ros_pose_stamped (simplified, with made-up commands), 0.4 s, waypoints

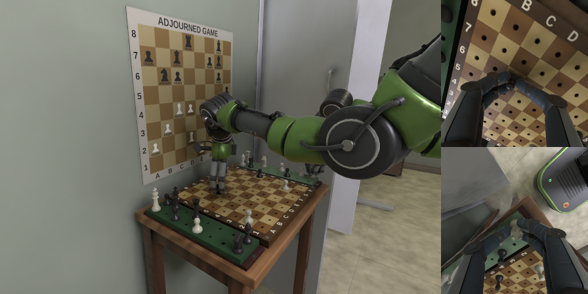R 445 -234 28, 0 0 -100, -79 61 0, 6, tips 0 -12 145, 12 12 146, -12 11 146. L 635 33 16, -3 14 -99, 38 -92 -14, 9, tips 0 11 143, 12 -15 146, -12 -15 146. Base. Camera 263 560 327, 55 -79 -28, -82 -58 0
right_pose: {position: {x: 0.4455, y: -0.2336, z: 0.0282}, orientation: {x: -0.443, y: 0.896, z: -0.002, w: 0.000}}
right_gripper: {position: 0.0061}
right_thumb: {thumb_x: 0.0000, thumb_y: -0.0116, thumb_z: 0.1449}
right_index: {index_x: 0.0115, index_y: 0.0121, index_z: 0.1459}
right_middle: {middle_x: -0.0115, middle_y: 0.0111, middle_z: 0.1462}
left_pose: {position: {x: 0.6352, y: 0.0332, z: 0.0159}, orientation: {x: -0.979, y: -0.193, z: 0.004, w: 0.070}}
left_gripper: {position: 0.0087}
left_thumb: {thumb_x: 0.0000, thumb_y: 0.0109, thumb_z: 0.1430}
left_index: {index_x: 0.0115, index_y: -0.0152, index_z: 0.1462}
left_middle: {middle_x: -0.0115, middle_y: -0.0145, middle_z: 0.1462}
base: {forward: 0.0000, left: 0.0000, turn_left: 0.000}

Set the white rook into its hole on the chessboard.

right_pose: {position: {x: 0.4475, y: -0.1967, z: 0.0589}, orientation: {x: -0.446, y: 0.895, z: 0.001, w: 0.002}}
right_gripper: {position: 0.0000}
right_thumb: {thumb_x: 0.0000, thumb_y: -0.0038, thumb_z: 0.1424}
right_index: {index_x: 0.0115, index_y: 0.0057, index_z: 0.1439}
right_middle: {middle_x: -0.0115, middle_y: 0.0050, middle_z: 0.1446}
left_pose: {position: {x: 0.6365, y: 0.0414, z: 0.0479}, orientation: {x: -0.979, y: -0.193, z: 0.004, w: 0.071}}
left_gripper: {position: 0.0221}
left_thumb: {thumb_x: 0.0000, thumb_y: 0.0208, thumb_z: 0.1467}
left_index: {index_x: 0.0115, index_y: -0.0174, index_z: 0.1464}
left_middle: {middle_x: -0.0115, middle_y: -0.0170, middle_z: 0.1463}
base: {forward: 0.0004, left: 0.0002, turn_left: 0.000}
